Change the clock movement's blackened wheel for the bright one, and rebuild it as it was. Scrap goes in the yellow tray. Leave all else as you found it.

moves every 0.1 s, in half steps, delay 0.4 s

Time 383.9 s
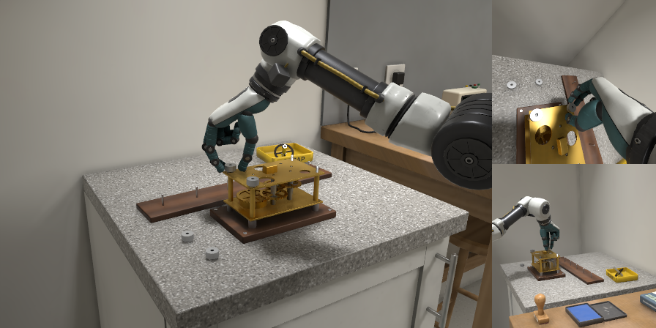C519 R495568434501600501400501494022t515528624i524565625m506565626r490540566l478540558e572537385

R500494497500440500500i500496500m500495500
R502494496500470500500t500503500i500496500
R504494495502508499500t500499500i499500500m501500500
R505496496502540499500t500504499i499499500m500499499r500500499
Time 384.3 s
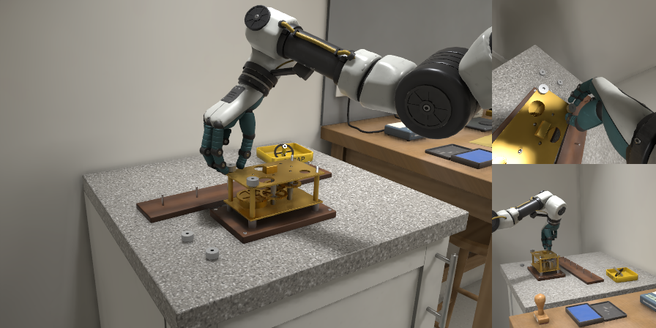C519 R495568434500600500423500436018t515530624i524563625m506562625r490540566l478539559e559522391

R505496496500564500500t500509498i499497499m500497498r500500497l501501498
R502496496500578500500t501511497i499495498m499494497
R502498496500590500500t501509497i499495498r500500497l501501497
R502496496500600500500t502509497i499494498m499492497r500500497
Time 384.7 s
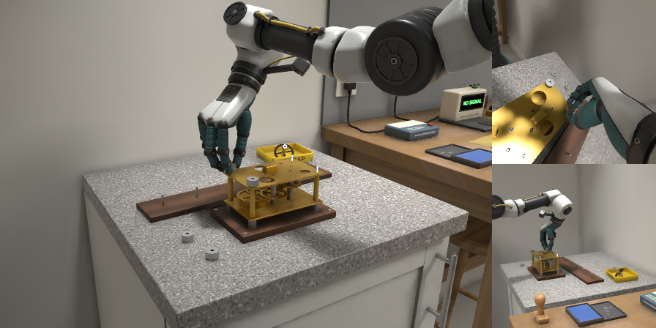C519 R494568435500600500431500427016t515530624i524561625m507561626r490540566l478539559e558521391

R502496496501612502500m500493498l500500498
R501496494501620502500t501509498r500500497l500500498
R501496494500624500500l500500498
R502496496500626500500r500501497l500501498
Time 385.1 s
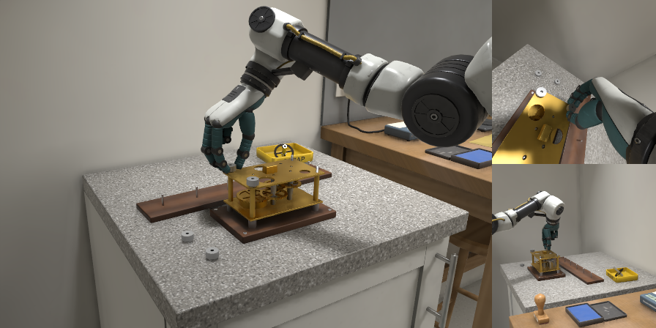C519 R495568434501600500404501471013t515533624i524561625m506561625r490540563l479540556e571536386

R502498496502626499500
R502498496502628499500r500501497l500501498
R499496496500630497500
R499496496500632497500
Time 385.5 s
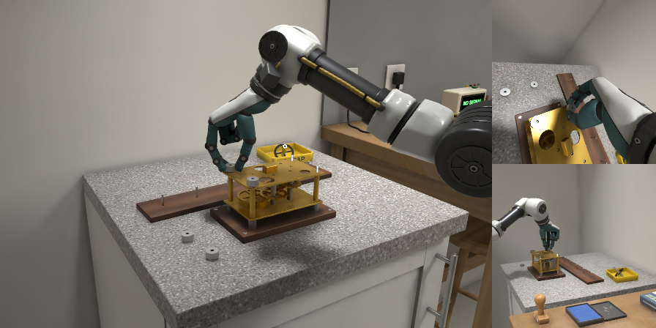C519 R495568434500600499411500546013t515533624i524561625m506561626r490540560l479540554e572546373

R499496496500630497500r500501499l500501499
R500496497500624497500
R500496497499616498500
R502496496500604500500
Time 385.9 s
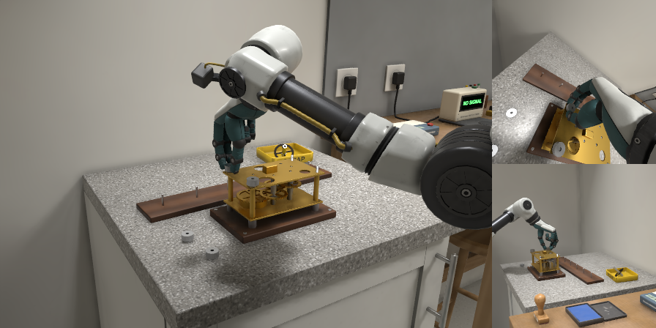C519 R495568434499600499476501597013t515533624i524561625m507560626r490541557l478541552e558544361

R502496496500588500500
R502496496502560499500t500506498i499496499m500496498r500501500
R502496496500510500500t500501500i500499500m500499500r500501500
R502496496500462500500t500499500i500502500m500502500r500499500
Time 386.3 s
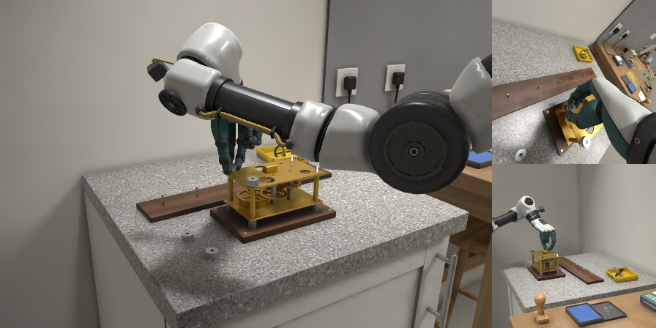C519 R495568434500600499552501585013t515533624i524560625m507560625r490542556l478542551e543530364

R502496496500424500500t500497500i500504500m500504500r500499500
R502496496500404500500t500497500
R502498496500390500500i500502500
R503498498501378502500t500499500
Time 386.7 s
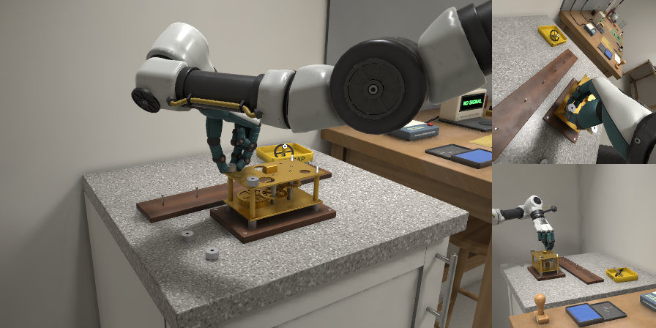C519 R495568434500600500574500568014t515532624i524561625m507560626r490543556l478542551e540526365

R502496499501372502500m500502500r500499502l500499501
R502496499501368502500r500499506l501498505
R502496499500370500500m500501500l500499503
R502496499500372500500l501499505
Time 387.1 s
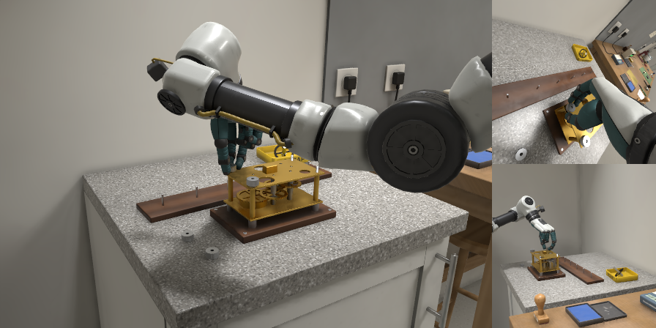C519 R495568434500600499519501598021t515529624i524564625m507564626r490542556l478542551e553541361

R499494498501374502500r500500502l501499504
R499496498500372503500r500500502
R500496497498376501500r500500502l500500502
R502494499498376501500r500500502l500500501
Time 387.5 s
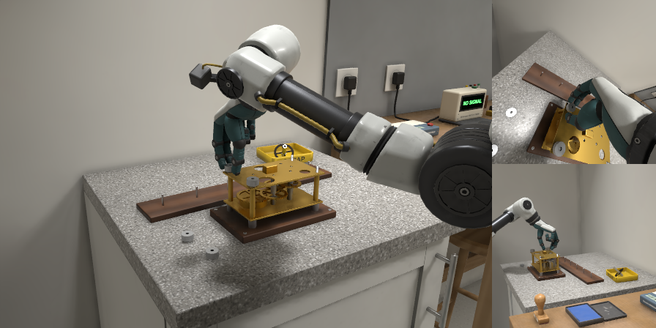C519 R495568434501600500439501579022t515529624i524565625m507566626r490541562l478540555e568547368

R500494497498384501500r500500502
R499494498498396501500
R499494498497406500500l500500501
R500494497497416500500t500505500i500495500m500494500
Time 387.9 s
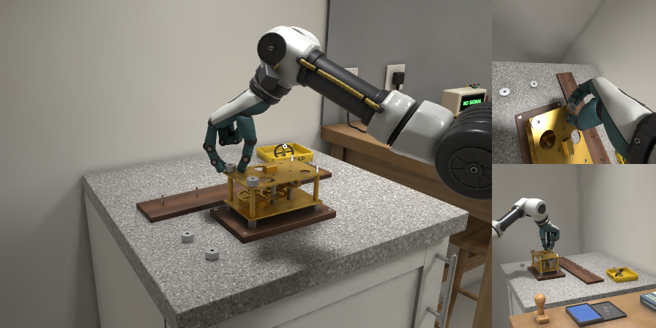C519 R495568434501600501400501508022t515529624i524565625m507566626r490541564l479540559e574540383

R502494496500430500500
R502496496501442502500i500495500m500494500
R502496496500462500500t500501500i500499500m500499500
R504494495500482500500t500505499i499497499m499498499l500500499
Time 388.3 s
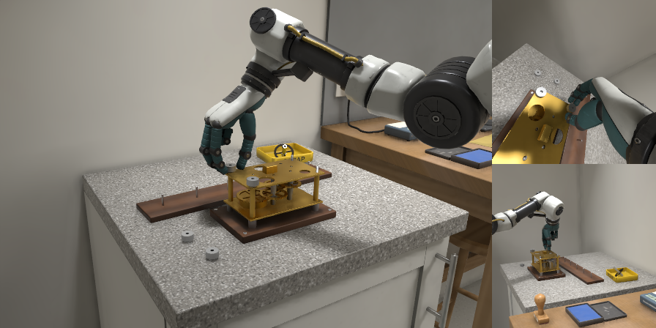C519 R495568435500600500417500444022t515529624i524565625m507565626r490540566l479539559e561525391

Rt500510497i499495498m499496498r500500497l500500497
Rt500512496i499494498m500495497l501500497
Rr500500497
Rt500510497m500495498r500500497l501501498
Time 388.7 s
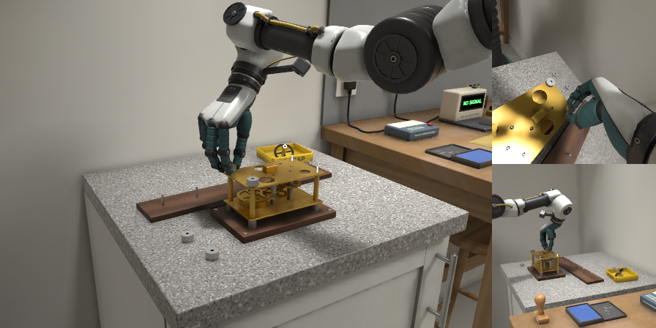C519 R495568435500600500440500420015t516531625i524561626m507561626r490541566l479539560e552512393

Rl500500498
R502496496500516500500r500500497l500500498
R502496496500534500500r499500497l500500498
R502496496502552499500t500508498i499495499l500501498
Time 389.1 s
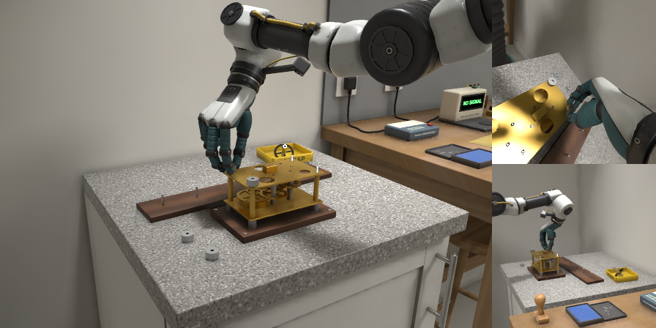C519 R495568435500600500441500420013t516533624i524560625m507560625r491540563l479539557e553513392

R502494496500568500500r500501497l500501498
R502496496500580500500t501509498r500501498l500501498
R502496496500590500500l500501498
R502496496500602500500t502511497i499495498m500494498r500501499
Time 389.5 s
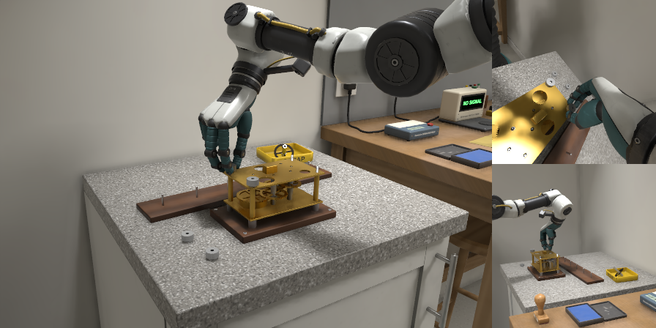C519 R495568435500600500427500432013t515533624i524560625m506560626r490540559l479540554e559522391

R502496496500614500500i498494498
R502496496501622502500r500501499
R502496496500624500500m500493497r499501499
R500496497502626499500
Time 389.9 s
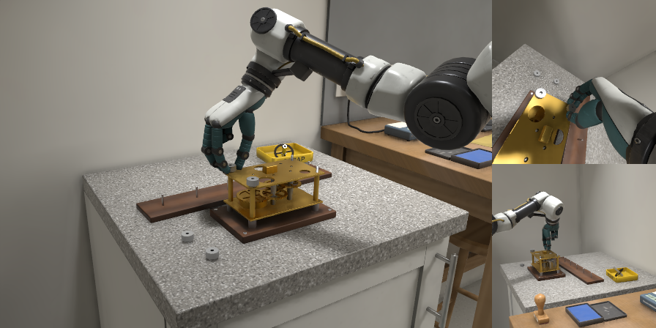C519 R495568434501600500404501473013t514533624i524560626m506561626r490541557l478541551e572537386

R500496497502626499500
R501496494502630499500
R502496496500632497500
R500496497500632497500
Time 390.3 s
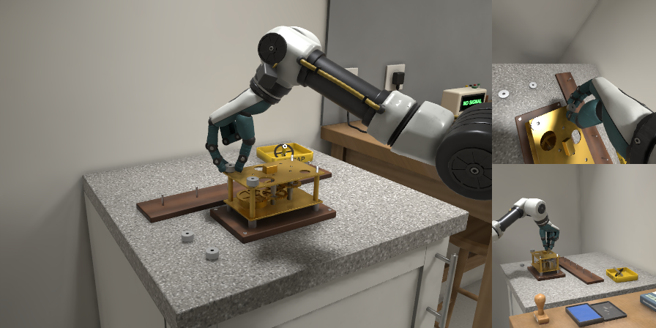C519 R495568434500600499413500550013t515534624i524561626m507561626r490542556l478542551e572547372

R500496497500630497500
R502496496502622499500
R502496496502612499500
R500496497500600500500
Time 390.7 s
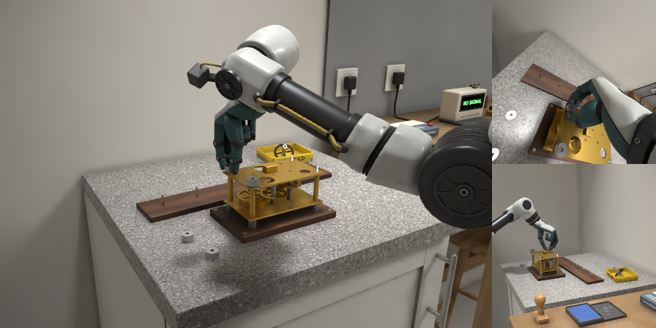C519 R495568434500600499480501598013t515533624i524561626m507560626r489543556l478542551e557544361

R500496497500584500500
R502494496500550500500t500506498i500496499m499497499
R502496496500498500500t500501500i500499500m500499500
R502496496500452500500t500498500i500502500m500502500
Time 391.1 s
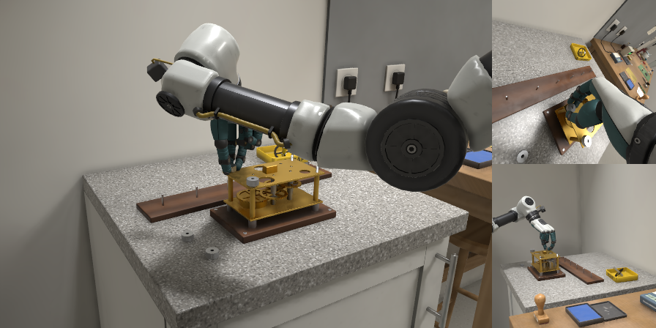C519 R495568434500600500555500583013t516533624i524560626m507560625r489543556l478542551e542530364

R504496495500420500500t500496500i499504500m501504500
R502496496500402500500t500496500i500505500m500505500
R503498498500388500500i500503500
R502498499500378500500t500499500r500500501
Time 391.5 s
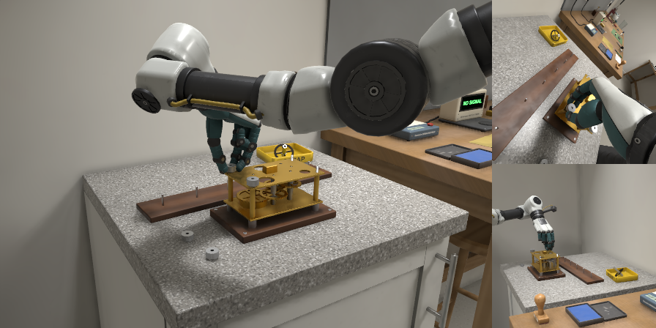C519 R495568434500600500568500573015t516532625i524561626m507561626r489543556l478542551e540527365

R502496499500370500500r501497503l500500503
R502494499501368502500r500498506l500499503
R502496499501370502500r500499505
R502496499501372502500r500500503l501498505
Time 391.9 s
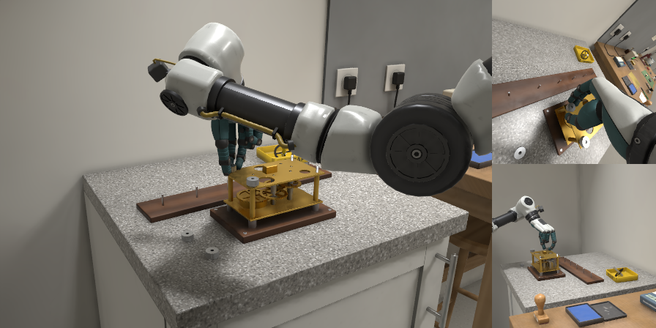C519 R495568434500600499515501599023t515528625i524566626m507566626r489543556l478542551e554542361

R500496497500374500500i500499500r500500502l501499503
R500496497498374501500r500500502l500500503
R499496498498376501500r500500502l500500502
R500494500498378501500r500500502
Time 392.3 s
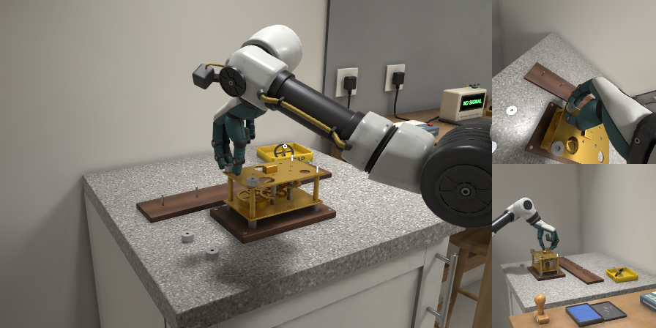C519 R495568434501600500436501577023t515528625i524566626m507566626r490540561l478541554e569547369

R499494498498386501500r500500502
R500494497498396501500r500500502l501500501
R500494497498408501500
R500494497498418501500t500506500i500493500m500494500
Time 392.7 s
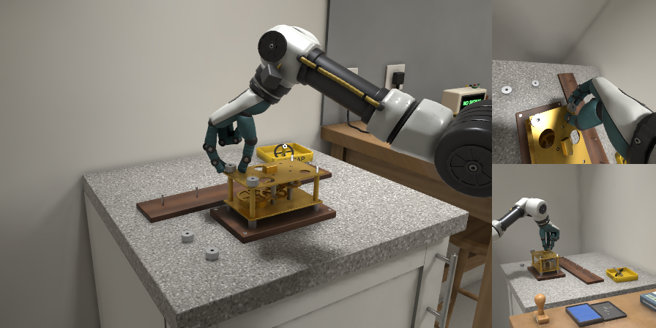C519 R495568434501600501400501505023t515528625i524565626m507566626r490540564l478540558e573539384

R500494497500432500500
R502496496500448500500i500493499m500494499
R502496496500486500500t500500499i500497499m500493499
R503496498500522500500t500505499i499495499m499498499
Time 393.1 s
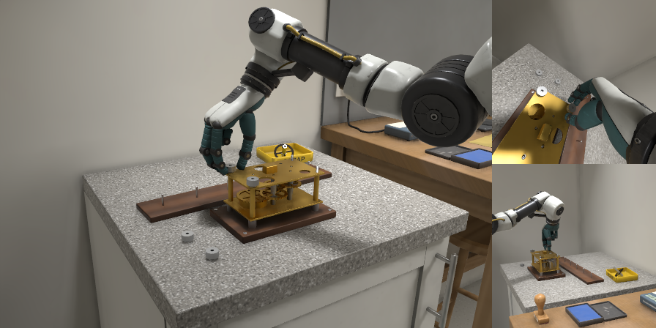C519 R495568435500600501418500442022t515528625i524565626m507566626r490540566l479540559e561525391

R505496496502552499500t500511497i499494498m499497498r500500498l500500498
R505496496502570499500t501515496i498492498m499496498r500500497
R504496495500582500500t502513496i498492497m500494497l501500497
R502496496500594500500r500500497
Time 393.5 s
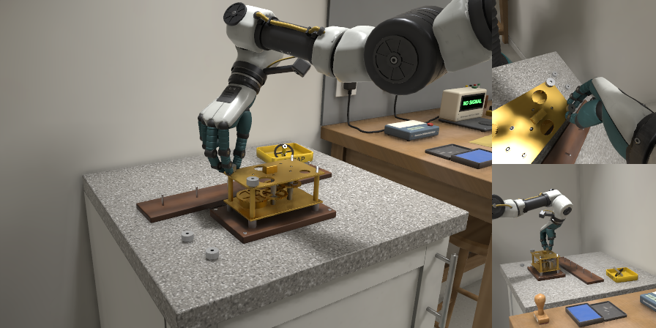C519 R494568434500600500435500424014t516530625i524560626m507559626r490540566l479540559e556518392

R502496496500606500500t503511497r500500497l501500498
R502496496500616500500l500500498
R502496496501622502500r500500497l500500498
R501496494501624502500
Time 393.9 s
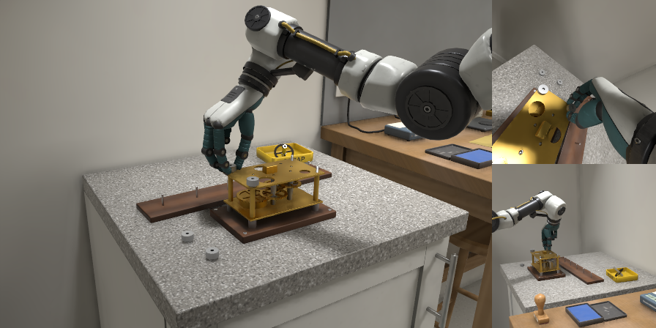C519 R495568434500600500408501461012t514533624i524559626m506561626r490540563l479540557e570534387

R501496494502626499500r500501497l500501498
R502496496502628499500
R502496496500630497500
R502496496500630497500i498491497r500501498l500501498
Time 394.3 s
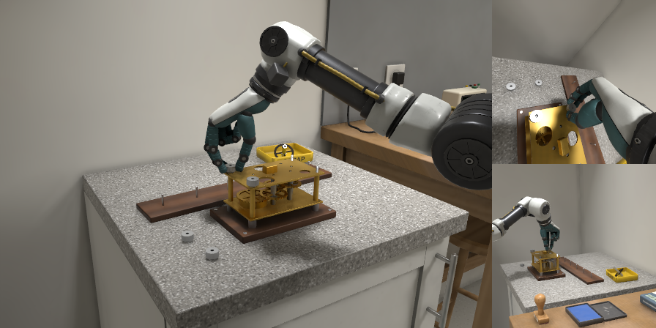C519 R495568434500600499406500535012t514533624i524560626m506561626r490540560l479540554e573546375

R499496496500632497500
R499496496502630496500
R499494496502622496500r499501499
R500494497502612499500
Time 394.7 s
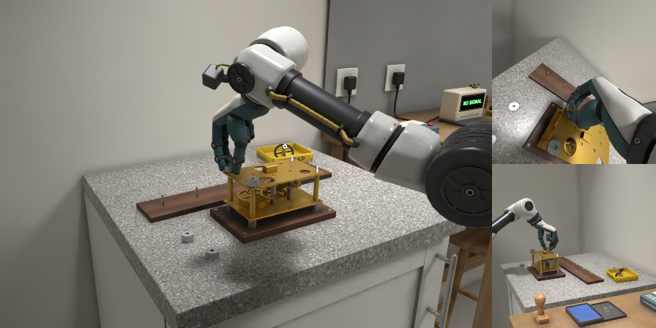C519 R495568434499600499463501593012t515534624i524560626m506560625r490541558l479541553e560546362

R500494497500596500500
R502494496500580500500
R502494496500556500500
hold
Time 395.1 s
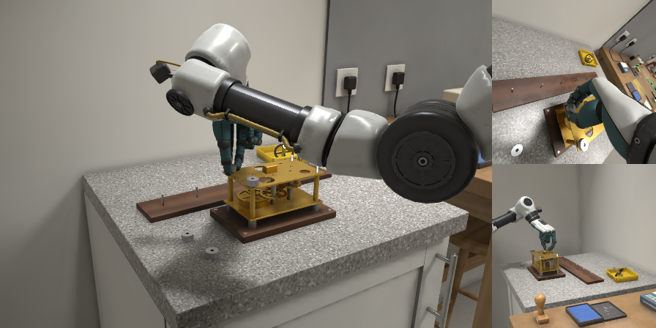C519 R495568434500600499543501590012t515533624i524560626m506560625r490542556l478542551e544533363

R502494496500508500500
hold
hold
R502496496500476500500t501509498i499494499m500496499r500501500
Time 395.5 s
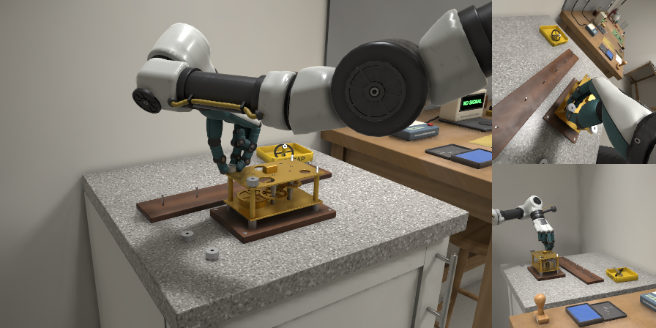C519 R495568434500600500580500560012t515533625i524560626m506560625r490542556l478542551e537520368

R502496496500450500500t500503500i500498500m500499500r500501500
R502496496501422502500t500499500i500501500m500501500r500499500
R502496496501408502500t499497499i500503499m500504499r500499500
R502498496500392500500t499495499i499504499m500505499
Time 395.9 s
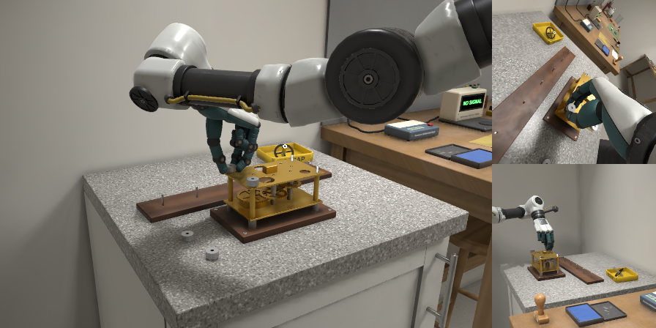C519 R495568434500600499580500559012t515533625i524560626m506560625r490542556l478542551e537521367

R502496499500380500500m500504500
R502496499502372499500t500498500i500502500
R502496499501368502500i500502500r500499502l500499502
R503498498501370502500i500501500r500499506l501498505
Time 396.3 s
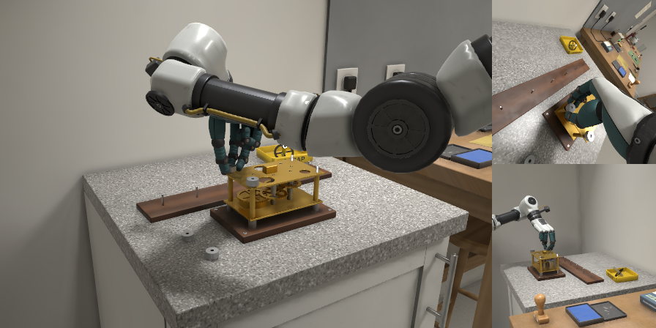C519 R495568434500600499541501591017t515530624i524563626m506562625r490542556l478542551e548537361

R502496499501372502500t500501500r500499505l500499504
R500496497500372500500i500499500
R499496498498374501500r500500502l500500502
R499496498498376501500r500500502
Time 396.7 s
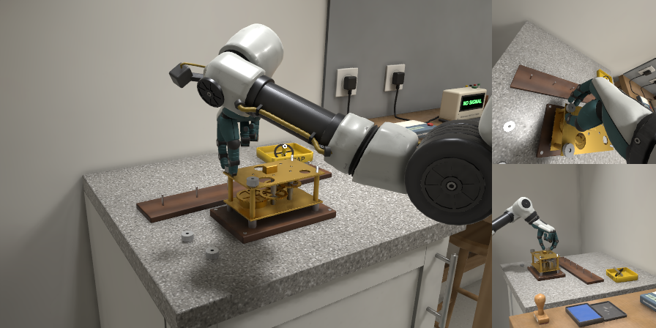C519 R495568434501600499460501592023t515527624i524566626m506565625r490541557l478541552e564547364

R499494498498378501500r500500502
R500494497498380501500r500500502l500500502
R500494497498394501500r500500502
R500494497498404501500r500500502
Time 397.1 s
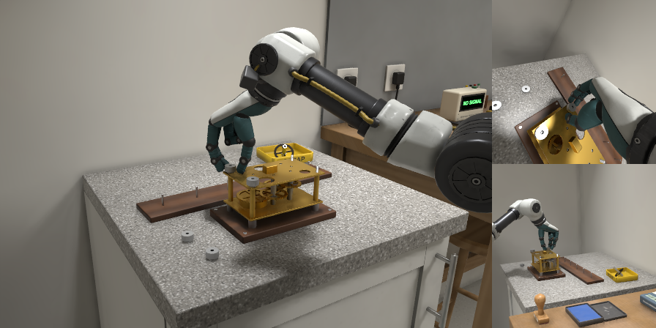C519 R495569434501600500405501533022t515528624i524565626m506565625r490540562l478540556e574543379

R502494499498414501500t500505500i500494500m500495500r500500502l501499501
R500494497498426501500l501499501
R500496497500440500500i500493500m500495500
R502496496502470499500t500499500i500498499m500495500
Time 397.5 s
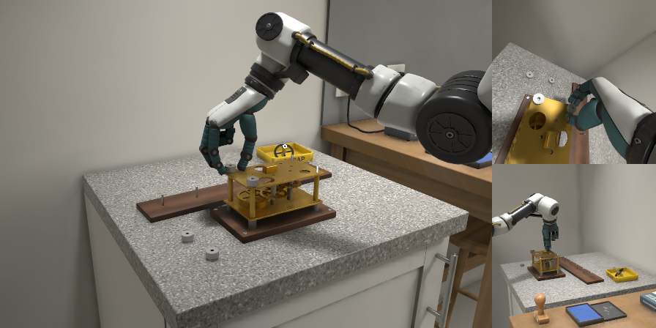C519 R495568434500600501408501460022t515528624i524565626m506565625r490540565l478540558e566530389

R504496495502508499500t500504499i499496498m500499499
R505496496502542499500t500511497i499494498m500497498r500500498l500501498
R505496496500566500500t501515495i498493498m499496497r500500497l501500497
R505496496500578500500t502515495i498492497m499494497l501500497
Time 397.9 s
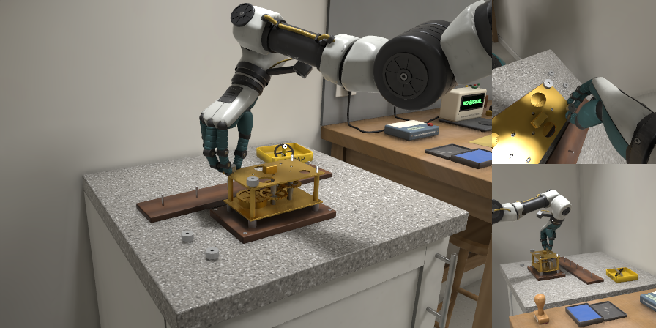C519 R494568435500600500436500423015t516531625i524561626m506560625r490540566l479539559e554515392

R502496496500588500500i498491497m499492497r500500497l501501497
R502496496500600500500r500500497l501500498
R501496494500612500500r500500497l500500498
R501496494501620502500r500500497l500500498
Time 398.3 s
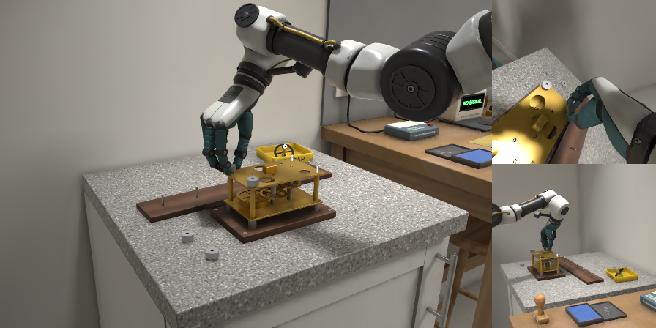C519 R495568435501600500417501444012t514533624i524560626m506561625r490540564l479539557e565529389

R501496494501622502500
R500496497500626500500t505513496r500501497l500501498
R500496497502626499500
R500496497500628497500
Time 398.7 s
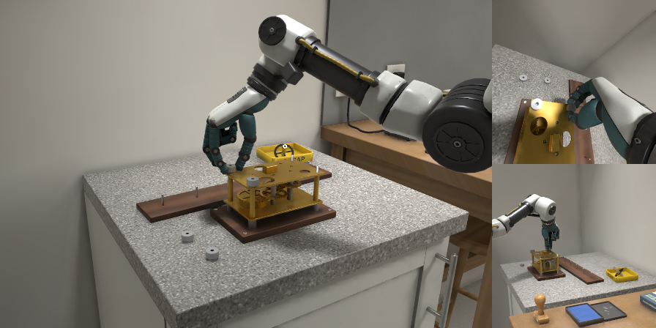C519 R495568434501600500400501507012t513534624i524560626m505560625r490540561l479540554e574542380

R500496497500632497500t506513496i498491497r500501499l500501499
R500496497500632497500
R499496496500632497500
R499496496502626499500t508513496i497490497m500494497r499501499
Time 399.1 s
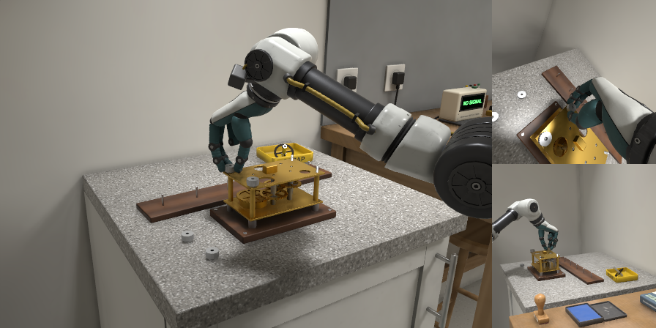C519 R495568434500600499446501584011t512534623i525560626m505560625r490541558l479541552e566547365

R498494497502616499500i497489496m500497498
R500496497500604497500t509510497i497491497m501497499
R499494498500588500500r500501499
R500494497500566500500t510512497
